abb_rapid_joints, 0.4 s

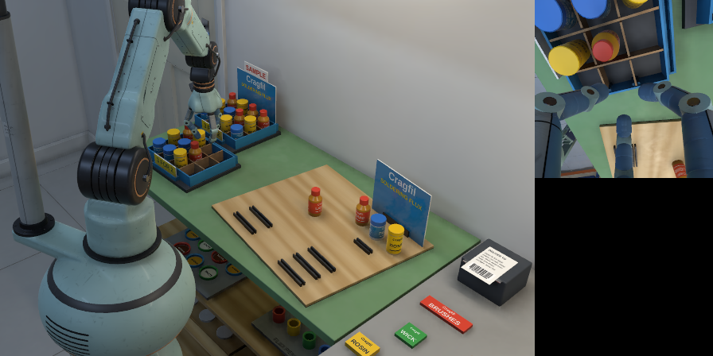R joints -15 38 94 -2 44 80, 527 138 135, 1 0 -100, 43 -90 1, 37, tips 0 -27 146, 23 13 146, -23 13 146. Torso joints 323. Base. Camera -823 -794 1064, 73 40 -55, 48 -88 0
MoveAbsJ [-14.7,37.9,93.7,-1.7,44.2,80.5], vmax, fine, tool0;
g_MoveTo 36.6;
Set_thumb [0.0,-26.6,146.2];
Set_index [22.5,12.9,146.2];
Set_middle [-22.7,13.3,146.2];
Set_torso [322.6];
Set_base [0.0,0.0,0.0];

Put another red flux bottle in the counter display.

MoveAbsJ [-4.0,34.5,99.8,-0.8,41.6,69.4], vmax, fine, tool0;
g_MoveTo 36.8;
Set_thumb [0.0,-26.7,146.2];
Set_index [22.7,12.9,146.1];
Set_middle [-22.7,13.5,146.1];
Set_base [0.0,-0.1,0.0];
